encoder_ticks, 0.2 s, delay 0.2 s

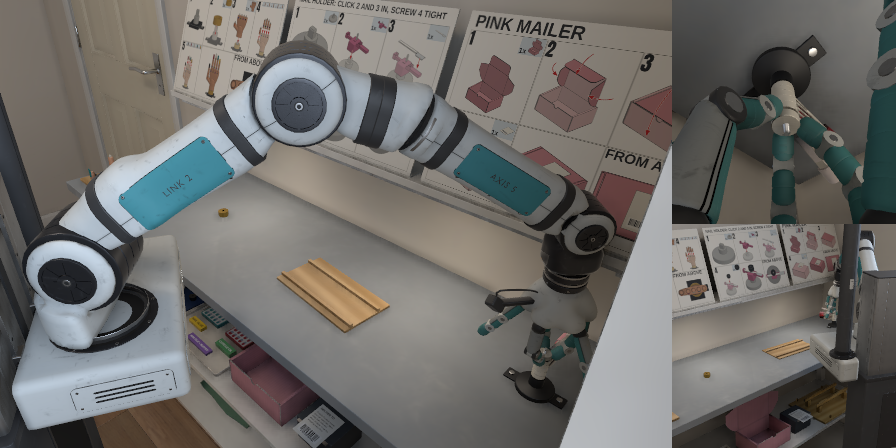R joints 15 47 74 4 56 -39, 711 -163 83, 8 4 -100, 93 37 9, 17, tips 0 -16 147, 96 -31 142, 10 15 146, -10 13 147, -89 -29 145. Torso joints 607. Base. Camera 203 -615 654, 27 82 -50, 95 -31 1
2223,2581,2886,2092,2681,1602,17,0,-16,147,96,-31,142,10,15,146,-10,13,147,-89,-29,145,607,0,0,2048

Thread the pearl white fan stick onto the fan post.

2222,2582,2888,2093,2677,1602,20,0,-17,146,93,-31,144,11,16,146,-10,14,147,-89,-29,145,607,0,0,2048
